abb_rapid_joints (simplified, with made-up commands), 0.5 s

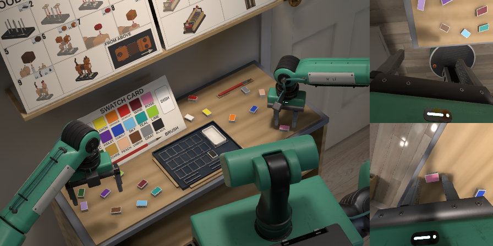R joints 121 50 -123 106 -73 77 82, 564 -283 44, -1 0 -100, 56 83 0, 44. L joints 107 72 -77 126 112 -110 59, 401 340 167, 0 0 -100, 0 -100 0, 110. Torso joints 440. Base. Camera -605 333 1331, 70 -17 -70, -32 -95 -8
T_ROB_R: MoveAbsJ [121.0,49.5,-122.9,105.9,-72.9,77.1,82.5], v10, fine, tool0;
T_ROB_R: g_MoveTo 44.0;
T_ROB_L: MoveAbsJ [107.0,72.4,-77.1,126.4,112.5,-109.7,58.6], v10, fine, tool0;
T_ROB_L: g_MoveTo 110.0;
Set_torso [439.9];
Set_base [0.0,0.0,0.0];

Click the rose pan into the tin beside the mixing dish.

T_ROB_R: MoveAbsJ [119.4,49.3,-123.3,106.3,-74.2,75.5,83.2], v40, fine, tool0;
Set_base [0.1,-0.2,0.0];
